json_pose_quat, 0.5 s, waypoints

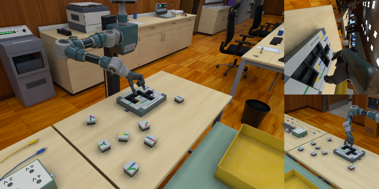R 459 -299 945, 59 -5 -81, 8 100 0, 40, tips 15 9 124, 15 84 125, 6 44 74, -10 40 66, -21 39 59. Base. Camera 1041 -1069 1515, -50 69 -53, 79 61 4
{"arm": {"position": [0.459, -0.299, 0.945], "rotation": [0.310, 0.039, 0.950, -0.013], "gripper": 0.040, "thumb": [0.015, 0.009, 0.124], "index": [0.015, 0.084, 0.125], "middle": [0.006, 0.044, 0.074], "ring": [-0.010, 0.040, 0.066], "little": [-0.021, 0.039, 0.059]}, "base": [0.000, 0.000, 0.000]}

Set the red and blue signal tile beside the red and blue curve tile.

{"arm": {"rotation": [0.309, 0.038, 0.950, -0.012], "gripper": 0.039, "thumb": [0.016, 0.010, 0.124], "index": [0.015, 0.083, 0.125], "middle": [0.006, 0.044, 0.073]}, "base": [0.000, -0.046, 0.000]}
